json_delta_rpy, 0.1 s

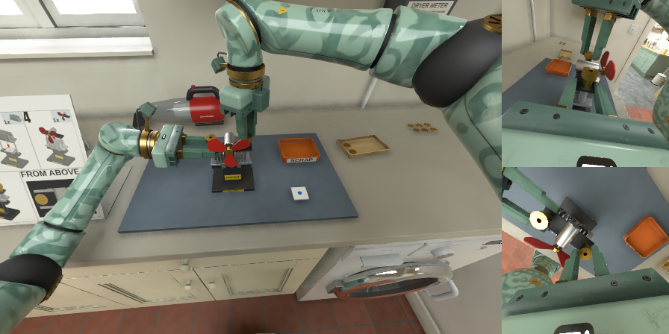R 518 -27 1090, 0 0 -100, 79 -61 0, 24. L 519 63 1053, -1 -99 -14, -100 1 1, 32. Base. Head -5 46. Camera 153 -7 1356, 69 -6 -72, -8 -100 0

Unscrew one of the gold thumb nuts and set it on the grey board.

{"right": {"rotation": {"roll": 0.0, "pitch": 0.0, "yaw": 12.9}, "grip": 0.00}, "left": {"grip": 0.00}}
